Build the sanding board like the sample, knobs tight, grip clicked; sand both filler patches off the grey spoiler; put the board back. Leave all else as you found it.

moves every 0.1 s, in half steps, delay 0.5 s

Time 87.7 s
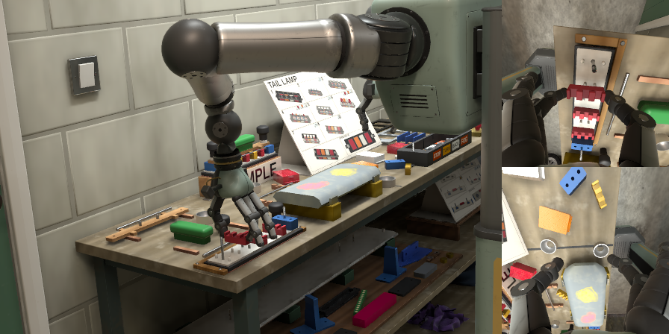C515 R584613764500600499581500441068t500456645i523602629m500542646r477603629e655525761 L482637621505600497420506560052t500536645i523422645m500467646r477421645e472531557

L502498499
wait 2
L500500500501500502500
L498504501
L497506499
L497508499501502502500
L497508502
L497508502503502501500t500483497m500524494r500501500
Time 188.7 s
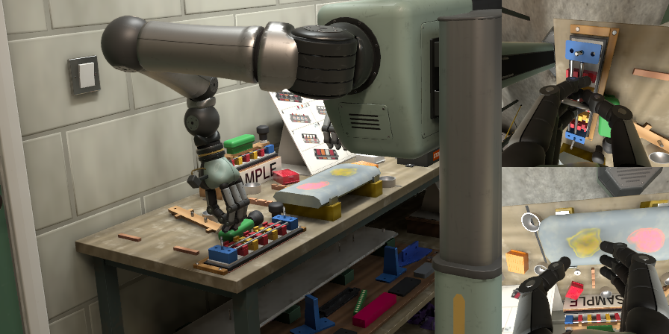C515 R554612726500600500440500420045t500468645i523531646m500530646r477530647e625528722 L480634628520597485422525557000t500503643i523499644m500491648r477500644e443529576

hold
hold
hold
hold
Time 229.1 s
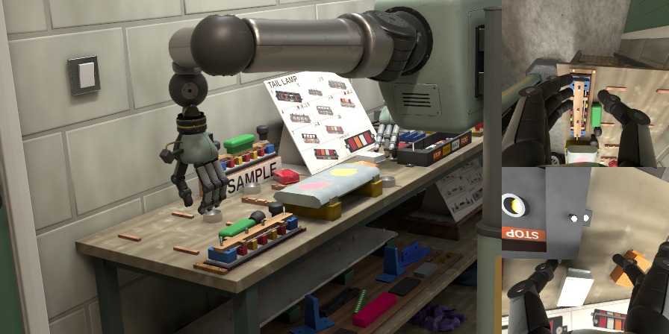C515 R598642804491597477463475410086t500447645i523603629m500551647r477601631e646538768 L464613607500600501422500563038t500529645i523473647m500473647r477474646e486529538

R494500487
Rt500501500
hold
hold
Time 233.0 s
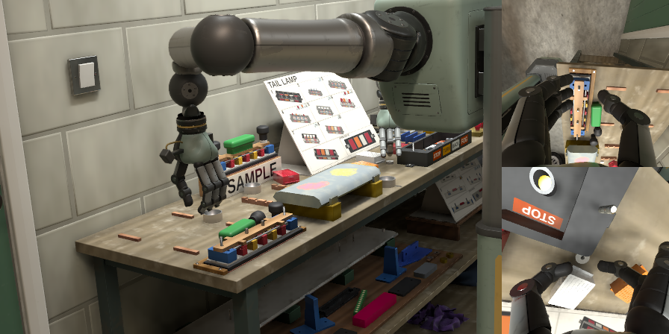C515 R598646808498599484487484402034t500473629i523603629m500525630r477603629e642539769 L464613607500600500422500563038t500529645i523473647m500473647r477474646e486529538

hold
R501502497
R501506497
R502506499
R502506499
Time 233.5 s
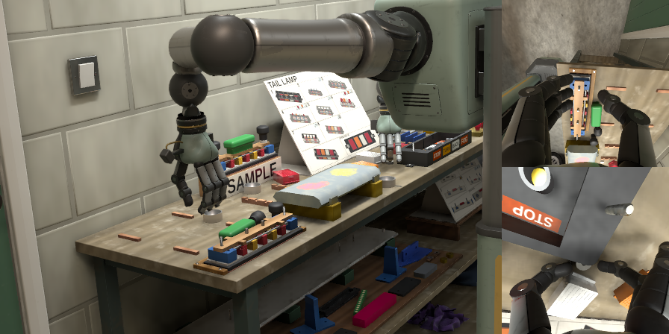C515 R598649808498599484487484402034t500473629i523603629m500525630r477603629e641541769 L464613607500600500422500563038t500529645i523473647m500473647r477474646e486529538

R502506499
R501498497
hold
hold
hold
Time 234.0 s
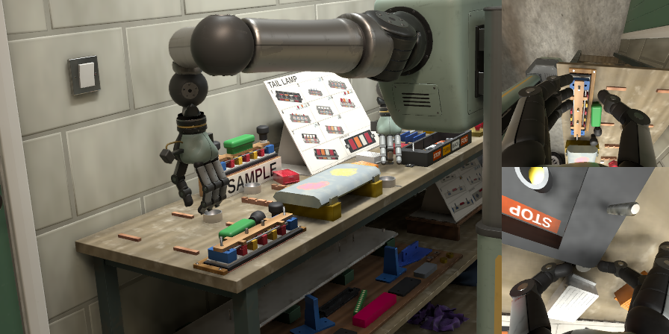C515 R598651808498599484487484402034t500473629i523603629m500525630r477603629e641541769 L464613607500600500422500563038t500529645i523473647m500473647r477474646e486529538

hold
hold
Rt500501500m500498500
R502500499t500504500m500495500
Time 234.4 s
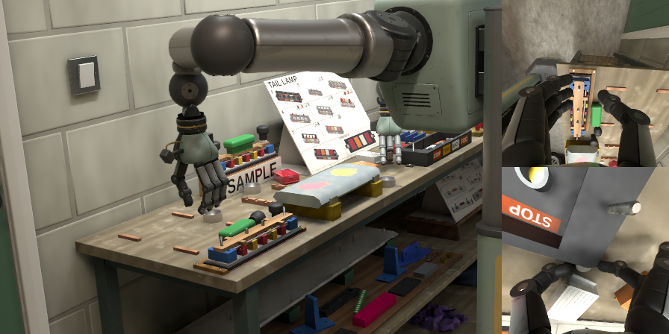C515 R598651808498599484487484402033t500473629i523603629m500525630r477603629e640541769 L464613607500600500422500563038t500529645i523473647m500473647r477474646e486529538

Rt500508500m500492500
R502500496500502500500t500511500m500490500
Rt500500499i500499501m500498499r500499501
R502498499500500500500t500501499i500495504m500496498r500494505
Ri500494505
Rt500502499i500494505m500496499r500494505
Rt500503499i500494505m500496499r500494505
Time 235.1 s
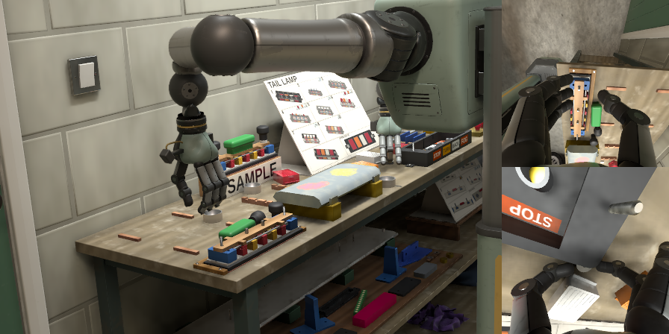C515 R598651808498599484487484402027t500476629i523603629m500521630r477603629e640541769 L464613607500600500422500563038t500529645i523473647m500473647r477474646e486529538

Rt500504499i500494505m500495499r500494505
R501496497i500493505r500493505
R501478497t500504499i500493505m500495498
R501456497i500496503m500494498
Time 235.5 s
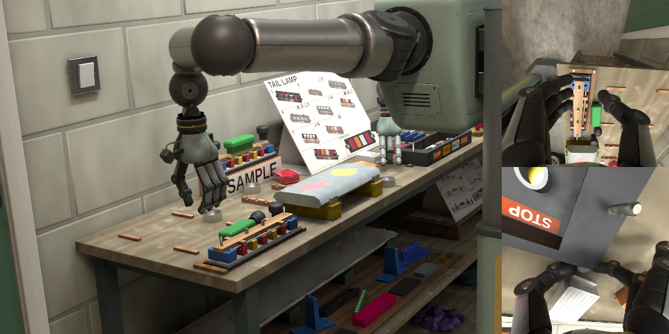C515 R598651808498599484487484402018t500480628i523599632m500516629r477599633e640541769 L464613607500600500422500563038t500529645i523473647m500473647r477474646e486529538

R499442496t500504499i500496502m500494497r500496502
R494442487500498500500i500499501r500496502
R480452465500492500500r500495503
R463464440500488500500t500504498i500498501m500493497r500495503
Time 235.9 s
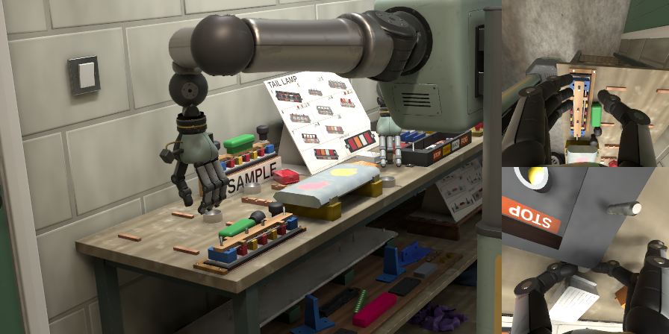C515 R598651808498599484487484402017t500480628i523593637m500515630r477592638e640541769 L464613607500600500422500563038t500529645i523473647m500473647r477474646e486529538

R453476421500484500500i500499500
R446484406500482500500
R445488405500482500500i500498501r500499500e484488501
R445490405498482501500i500495502m500493496
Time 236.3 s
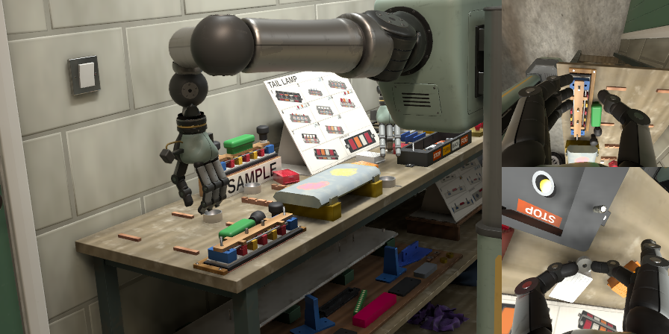C515 R597640807498599484487484402016t500481629i523587641m500515630r477586641e645537768 L464613607500600500422500563038t500529645i523473647m500473647r477474646e486529538

R442490404498482501500
R445492405498482501500i500496502r500498501
R446492406500480500500i500496502r500497501
R446492406500482500500
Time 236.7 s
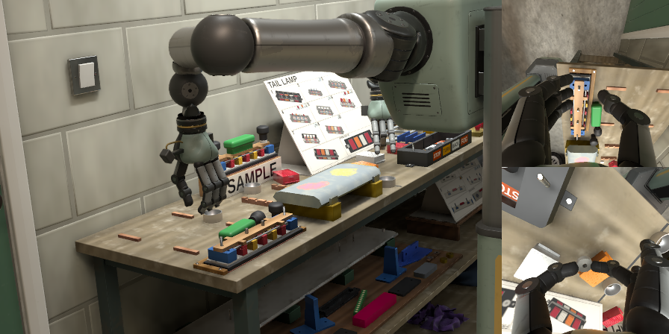C515 R588635791500599485499485401016t500481629i523586641m500515631r477582644e647536767 L464613607500600500422500563038t500529645i523473647m500473647r477474646e486529538

R442490404498482501500e434492505
R444490403498482501500e431490504
R445490405498482501500e423494500
R445492405498480501500e413492495
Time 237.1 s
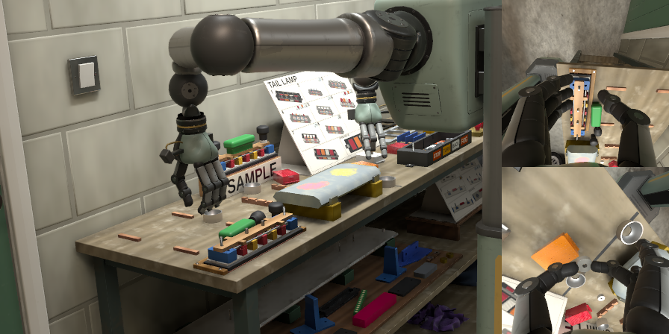C515 R576633770502599485512485402016t500481629i523581643m500515631r477581644e642534768 L464613607500600500422500563038t500529645i523473647m500473647r477474646e486529538

R446492406498480501500
R447492408500482500500
R446492404500482500500
R446490406498482501500
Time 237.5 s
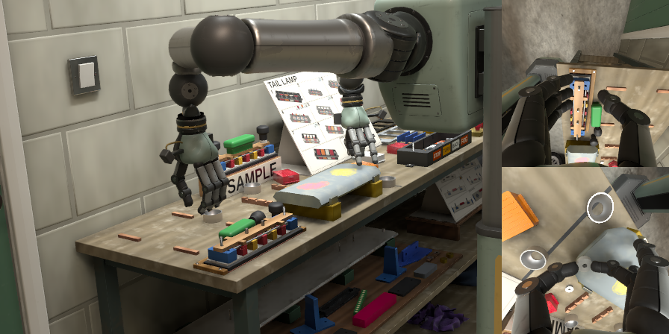C515 R564631750504599485525485405016t500481629i523578645m500515631r477578645e629532770 L464613607500600500422500563038t500529645i523473647m500473647r477474646e486529538

R445490405498482501500
R446492406500482500500e402490459
R446492406500482500500e398472447
R446490406500480500500e399472437
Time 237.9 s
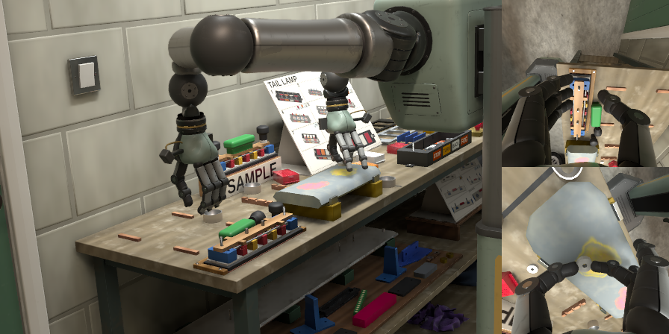C515 R552630730506599486539484409016t500481629i523578645m500515631r477578645e610531768 L464613607500600500422500563038t500529645i523473647m500473647r477474646e486529538

R446490406498480501500e410486435
R446492406498482501500
R447492408498482501500
R447490408498482501500
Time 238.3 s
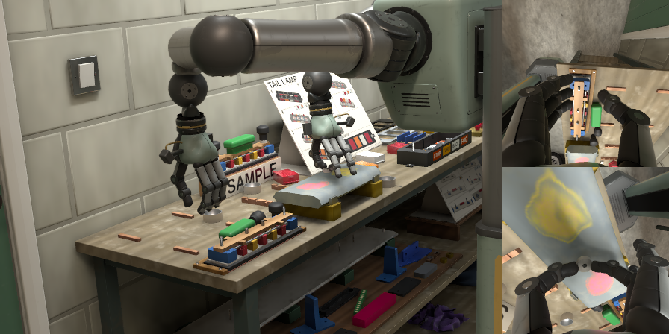C515 R540628709508599487551484415016t500481629i523578645m500515631r477578645e589531760 L464613607500600500422500563038t500529645i523473647m500473647r477474646e486529538

R448492410500482500500
R448494410501482502500
R456498421499484503500
R466504436499488503500
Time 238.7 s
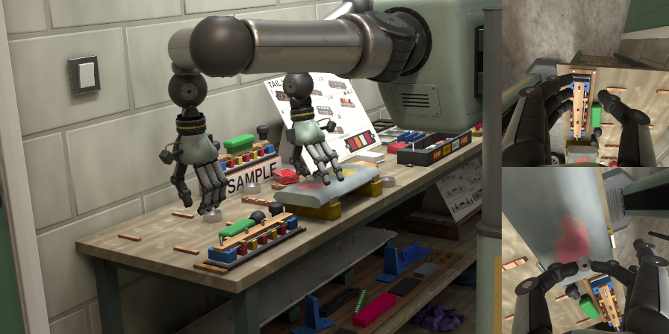C515 R528627689511599488562484424016t500481629i523578645m500515631r477578645e569527746 L464613606500600501422500563038t500529645i523473647m500473647r477474646e486529538

R477510458500492500500
R485514474500494500500e481504460
R493518486
R498518494
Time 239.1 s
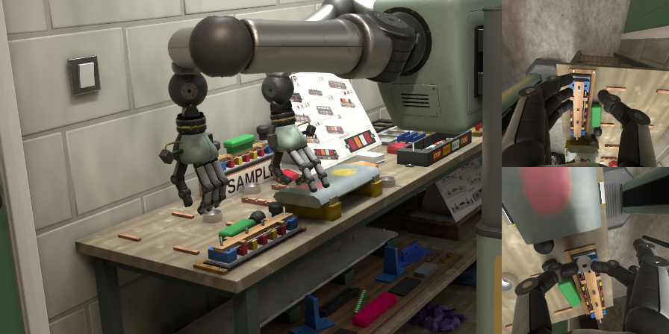C515 R516625669512599489572484433016t500481629i523578645m500515631r477578645e554527728 L464613606500600501422500563038t500529645i523473647m500473647r477474646e486529538

hold
R503502501
Rt500503499m500492495
hold
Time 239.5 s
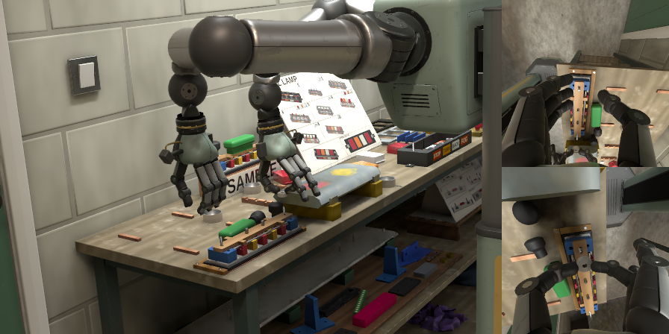C515 R509628658513599490577484439016t500481629i523578645m500515631r477578645e547529715 L464613607500600501422500563038t500529645i523473647m500473647r477474646e486529538

hold
hold
R504498502
R505500504
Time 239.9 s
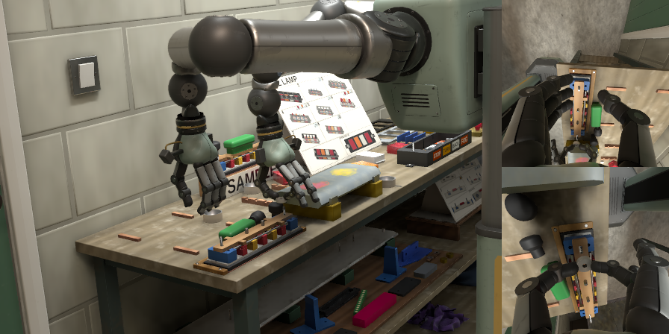C515 R509630657513599490577484439016t500481629i523578645m500515631r477578645e547530715 L464613607500600501422500563038t500529645i523473647m500473647r477474646e486529538

hold
hold
hold
hold
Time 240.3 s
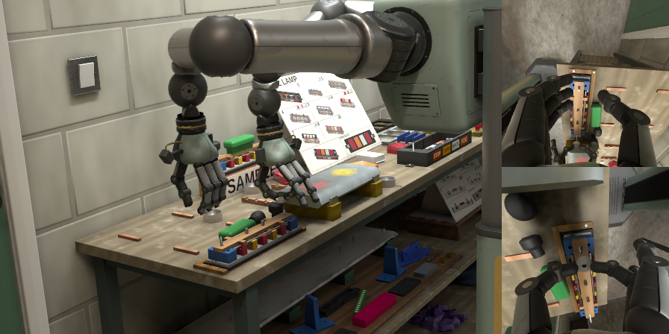C515 R509630657513599490577484439016t500481629i523578645m500515630r477578645e547530715 L464613606500600501422500563038t500529645i523473647m500473647r477474646e486529538

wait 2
R504500502
R507502503499500503500
R508504505498500504500
R508506505498500504500
R506506506499500506500
R505506504
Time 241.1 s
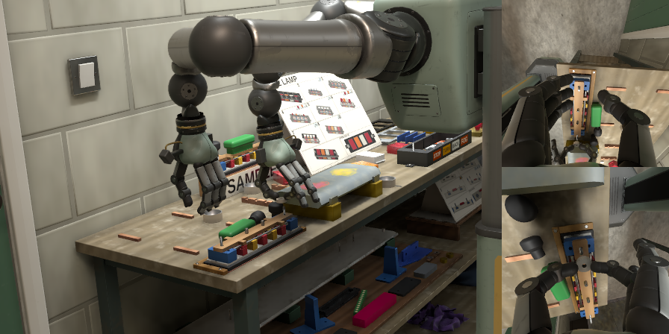C515 R509630657513599490577484439016t500481629i523578645m500515630r477578645e547530715 L464613606500600501422500563038t500529645i523473647m500473647r477474646e486529538

R505506504499500503500
R505508504499500503500
R504508502
R506508501
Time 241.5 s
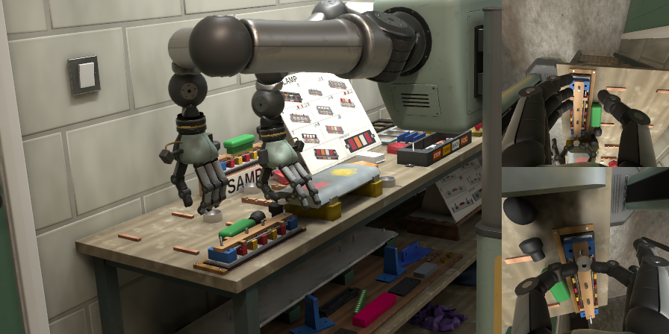C515 R510632658510599489578485439016t500481629i523578645m500515630r477578645e548531718 L464613607500600501422500563038t500529645i523473647m500473647r477474646e486529538

R504510499
R503510501
R503510501
R503508501
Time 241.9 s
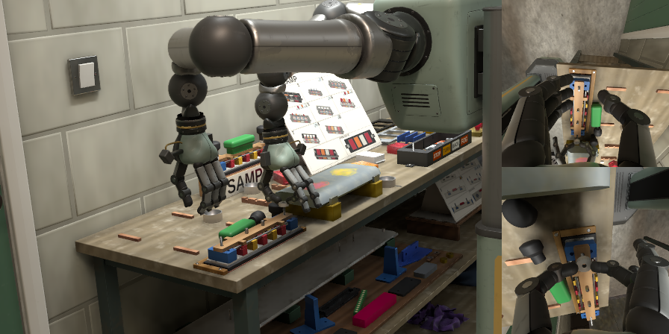C515 R510634659508599489578487439016t500481629i523578645m500515630r477578645e549532720 L464613606500600501422500563038t500529645i523473647m500473647r477474646e486529538

R503508501
R503510501
R503510501
R503508501
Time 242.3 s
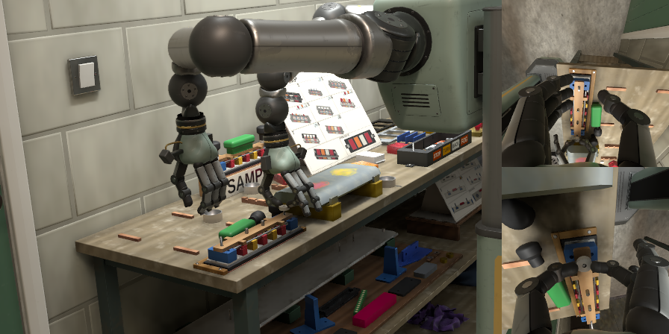C515 R511636659508599489578487439016t500481629i523578645m500515630r477578645e549534720 L464613606500600501422500563038t500529645i523473647m500473647r477474646e486529538

R503506501
hold
R503498501
hold
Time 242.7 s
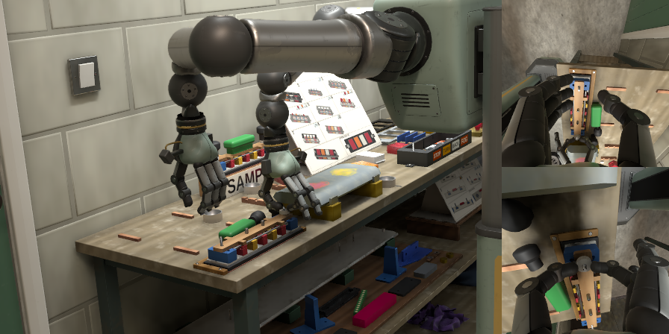C515 R511638659508599489578487439016t500481629i523578645m500515630r477578645e548535719 L464613606500600501422500563038t500529645i523473647m500473647r477474646e486529538

hold
hold
hold
hold
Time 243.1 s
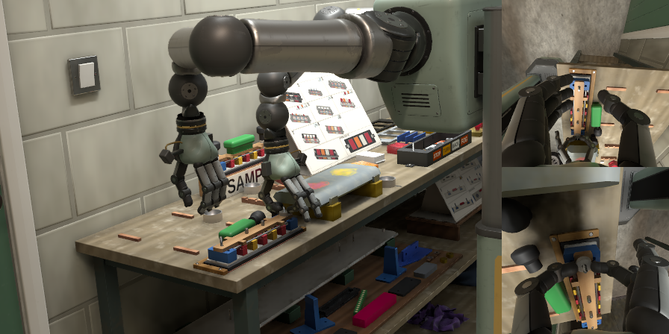C515 R511639659508599489578487439016t500480629i523578645m500515630r477578645e548536719 L464613606500600501422500563038t500529645i523473647m500473647r477474646e486529538

R504498499500502500500t500503499m500496498
Rt500501500m500499500
Rt500499500m500501500
hold
Rt500498500m500501500
Rt500498500m500502500
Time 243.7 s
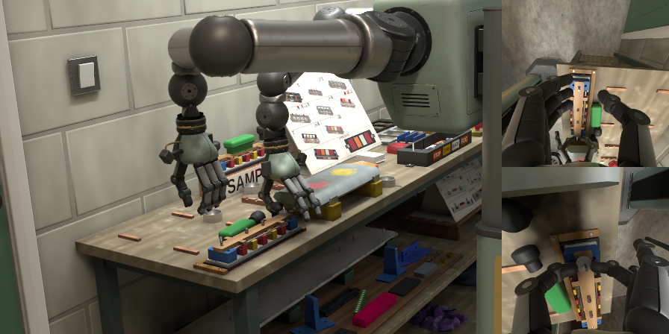C515 R510639659508599489578487439016t500480629i523578645m500515630r477578645e548536719 L464613606500600501422500563038t500529645i523473647m500473647r477474646e486529538

Rt500495500m500505500
R503496501i500511494m500506500r500511494
R503484501t500497500i500514492r500514492
R501470502t500501500i500514492m500501501r500514492
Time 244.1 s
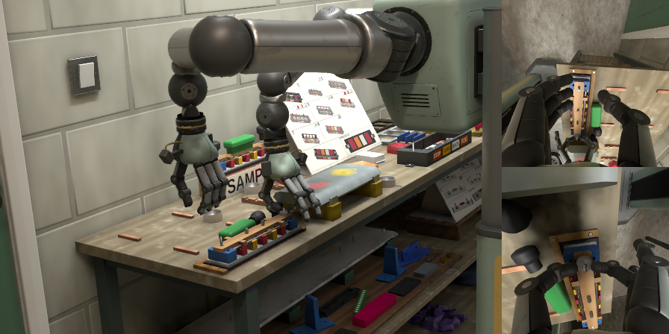C515 R511639659508599489577487438018t500480629i523578645m500515630r477578645e548536719 L464613606500600501422500563038t500529645i523473647m500473647r477474646e486529538

R504462507498502501500t500498500i500513491m500503501r500512492
R507462517500506500500i500511491m500504501r500510493
R511468543500514500500i500509493m500504500r500509494
R518478567500526500500t500498500r500506495
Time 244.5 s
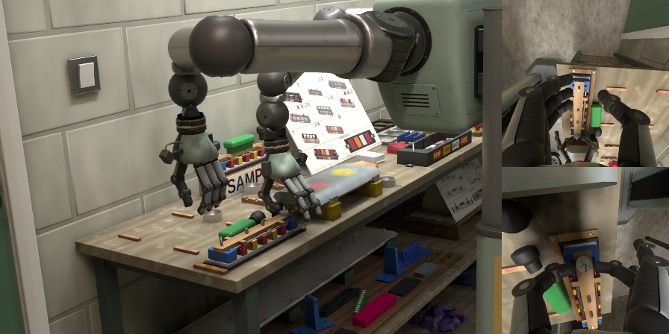C515 R511639659508599489577487438025t500476629i523580644m500519630r477580644e548536719 L464613606500600501422500563038t500529645i523473647m500473647r477474646e486529538

R524490587499532498500
R525498596499536498500r500501499
R524504599501538497500
R524504599501538497500r500503498e557502561
